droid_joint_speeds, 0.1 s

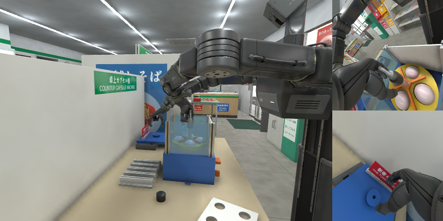R joints 94 49 -123 74 74 -30 42, 645 -345 880, 1 0 -100, 100 0 1, 58, tips 13 4 105, 19 74 105, 5 75 105, -8 33 56, -18 33 50. L joints 96 26 -103 94 129 -60 -66, 441 -10 981, -1 0 -100, 50 86 0, 36, tips 13 -14 105, 18 -64 105, 4 -63 105, -11 -64 102, -24 -66 92. Torso joints 728. Base. Camera 412 766 1142, 15 -98 -14, -99 -15 1

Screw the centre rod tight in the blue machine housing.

[-0.02, -0.01, -0.01, 0.01, -0.06, 0.01, 0.06, 0.28, 0.000, 0.000, 0.000, 0.000, 0.000, 0.000, 0.000, 0.000, 0.000, 0.000, 0.000, 0.000, 0.000, 0.000, 0.000, 0.00, 0.37, -0.03, 0.58, -0.19, 0.15, 0.19, 0.57, 0.009, 0.011, 0.006, 0.000, 0.000, 0.000, 0.000, 0.000, 0.000, 0.000, 0.000, 0.000, 0.000, 0.000, 0.000, 0.015, 0.000, 0.000, 0.00]
